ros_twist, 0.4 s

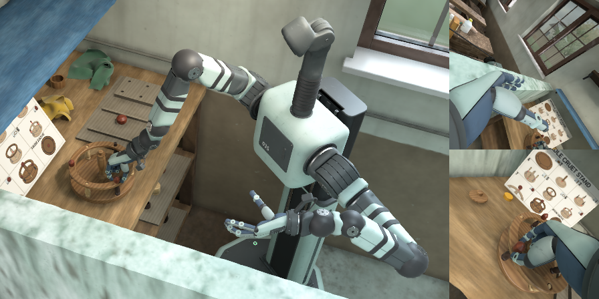R 524 -290 101, 15 14 -98, 71 -70 1, 13, tips 13 22 104, 13 58 105, 6 37 56, -8 35 51. L 421 217 445, 34 -93 10, -92 -31 25, 81, tips 13 10 103, 18 -89 104, 3 -89 105, -11 -90 102. Base. Camera 1026 869 1553, -44 -54 -72, -83 55 9

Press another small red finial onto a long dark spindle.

right_twist: {linear: {x: 0.003, y: -0.002, z: 0.053}, angular: {x: 0.00, y: 0.00, z: 0.00}}
right_gripper: {position: 0.006}
right_thumb: {thumb_x: 0.000, thumb_y: 0.013, thumb_z: 0.000}
right_index: {index_x: -0.001, index_y: -0.010, index_z: 0.000}
right_middle: {middle_x: 0.000, middle_y: -0.004, middle_z: 0.011}
right_ring: {ring_x: 0.000, ring_y: -0.001, ring_z: 0.008}
left_twist: {linear: {x: 0.000, y: 0.000, z: 0.000}, angular: {x: 0.00, y: 0.00, z: 0.00}}
left_gripper: {position: 0.081}
left_thumb: {thumb_x: 0.000, thumb_y: 0.000, thumb_z: 0.000}
left_index: {index_x: 0.000, index_y: 0.000, index_z: 0.000}
left_middle: {middle_x: 0.000, middle_y: 0.000, middle_z: 0.000}
left_ring: {ring_x: 0.000, ring_y: 0.000, ring_z: 0.000}
cmd_vel: {linear: {x: 0.000, y: 0.000}, angular: {z: 0.000}}
